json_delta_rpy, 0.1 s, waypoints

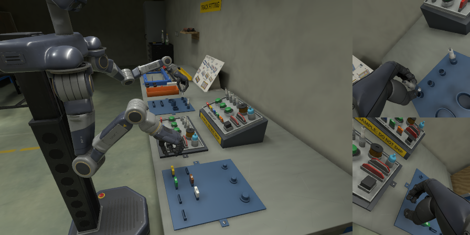R 386 -274 76, 1 0 -100, 100 -2 1, 21, tips 15 29 124, 24 65 126, 7 65 125, -9 40 66, -21 39 60. L 608 412 90, 0 0 -100, -97 23 0, 10, tips 15 -33 124, 24 -60 126, 6 -57 125, -10 -41 57, -22 -41 51. Base. Camera 286 -843 544, 19 86 -47, 98 -22 -1

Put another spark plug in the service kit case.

{"right": {"position": {"x": -5.2, "y": -90.3, "z": -7.7}, "rotation": {"roll": 0.2, "pitch": -0.7, "yaw": -1.5}, "index": {"index_x": 0.0, "index_y": 0.1, "index_z": 0.0}, "middle": {"middle_x": 0.0, "middle_y": -0.6, "middle_z": 0.0}, "ring": {"ring_x": 0.0, "ring_y": 0.1, "ring_z": 0.0}, "little": {"little_x": 0.2, "little_y": 0.0, "little_z": 0.1}}, "left": {"position": {"x": -33.1, "y": -138.4, "z": 20.0}, "rotation": {"roll": -0.5, "pitch": 0.1, "yaw": 0.5}, "grip": 0.00, "thumb": {"thumb_x": 2.1, "thumb_y": -16.3, "thumb_z": -5.2}, "index": {"index_x": -2.0, "index_y": 10.0, "index_z": -3.0}, "middle": {"middle_x": 0.0, "middle_y": 5.9, "middle_z": -3.0}, "ring": {"ring_x": 0.4, "ring_y": -1.7, "ring_z": -0.7}, "little": {"little_x": 0.4, "little_y": 0.0, "little_z": -0.1}}, "base": {"forward": -0.4, "left": 0.3, "turn_left": 0.0}}
